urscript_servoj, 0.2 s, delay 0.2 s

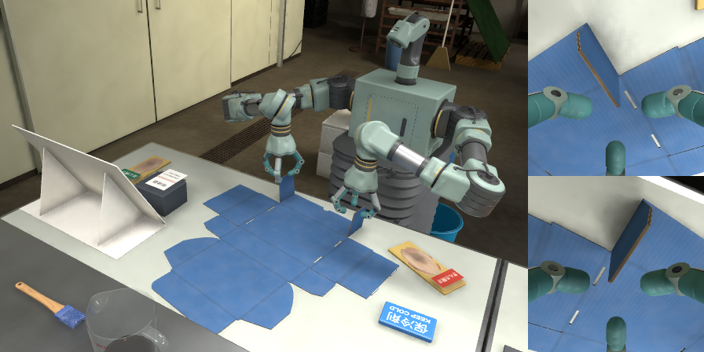R joints 76 47 -61 126 -136 134 121, 394 -202 95, 0 8 -100, 7 99 8, 46, tips 0 -32 134, 26 15 132, -26 15 132. L joints 85 26 -74 116 -131 123 133, 413 62 96, -1 -8 -100, 7 99 -8, 46, tips 0 32 134, 26 -15 133, -26 -16 133. Torso joints 260. Base. Camera 1427 499 803, -70 -52 -49, -61 79 4
servoj([1.3267, 0.8227, -1.0699, 2.2013, -2.3771, 2.3473, 2.1154]) # right
rq_move(173) # right
set_thumb([0.000, -0.032, 0.134]) # right
set_index([0.026, 0.015, 0.132]) # right
set_middle([-0.026, 0.015, 0.132]) # right
servoj([1.4824, 0.4565, -1.2932, 2.0294, -2.2815, 2.1536, 2.3219]) # left
rq_move(173) # left
set_thumb([0.000, 0.032, 0.134]) # left
set_index([0.026, -0.015, 0.133]) # left
set_middle([-0.026, -0.016, 0.133]) # left
set_torso([0.260])
set_base([0.000, 0.000, 0.0000])

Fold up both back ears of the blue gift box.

servoj([1.3705, 0.7690, -1.1654, 1.7253, -2.3938, 2.1967, 1.7889]) # right
rq_move(172) # right
set_thumb([0.000, -0.031, 0.133]) # right
set_index([0.027, 0.016, 0.133]) # right
set_middle([-0.027, 0.016, 0.132]) # right
servoj([1.4992, 0.4429, -1.3619, 1.5741, -2.2546, 2.0188, 1.9568]) # left
rq_move(171) # left
set_thumb([0.000, 0.032, 0.133]) # left
set_index([0.027, -0.015, 0.133]) # left
set_middle([-0.027, -0.016, 0.133]) # left
